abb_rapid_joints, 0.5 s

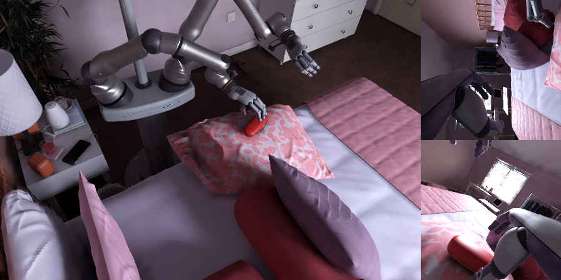R joints -60 69 67 90 -29 -80, 438 394 298, 30 27 -91, 80 44 40, 93, tips 16 -5 137, 27 104 138, 6 105 138, -17 104 134. L joints 49 4 119 -65 -35 -23, 442 637 470, 55 60 -58, -83 51 -25, 56, tips 17 -15 137, 26 -88 137, 5 -88 138, -15 -88 133. Camera 1262 -139 1264, -60 24 -77, 37 93 -1
T_ROB_R: MoveAbsJ [-60.4,68.8,66.8,90.3,-29.2,-79.6], vmax, fine, tool0;
T_ROB_R: g_MoveTo 92.7;
T_ROB_R: Set_thumb [16.1,-4.5,136.7];
T_ROB_R: Set_index [27.4,104.4,138.3];
T_ROB_R: Set_middle [5.5,104.9,138.1];
T_ROB_R: Set_ring [-16.6,104.4,133.9];
T_ROB_L: MoveAbsJ [49.1,3.8,119.0,-65.2,-35.5,-23.0], vmax, fine, tool0;
T_ROB_L: g_MoveTo 56.4;
T_ROB_L: Set_thumb [16.7,-15.2,136.5];
T_ROB_L: Set_index [25.8,-87.9,137.5];
T_ROB_L: Set_middle [5.5,-88.1,137.7];
T_ROB_L: Set_ring [-15.1,-87.9,133.4];

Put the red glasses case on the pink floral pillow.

T_ROB_R: MoveAbsJ [-65.5,55.2,89.6,68.5,-35.7,-50.8], vmax, fine, tool0;
T_ROB_R: g_MoveTo 89.9;
T_ROB_R: Set_thumb [16.7,-2.2,136.9];
T_ROB_R: Set_index [26.9,104.3,138.2];
T_ROB_R: Set_middle [5.5,104.7,138.1];
T_ROB_R: Set_ring [-16.3,104.7,133.8];
T_ROB_L: MoveAbsJ [49.1,3.8,119.0,-65.1,-35.4,-23.1], vmax, fine, tool0;
T_ROB_L: g_MoveTo 56.3;
T_ROB_L: Set_thumb [16.6,-15.3,136.5];
T_ROB_L: Set_index [26.0,-87.9,137.5];
T_ROB_L: Set_ring [-15.0,-87.3,134.1];
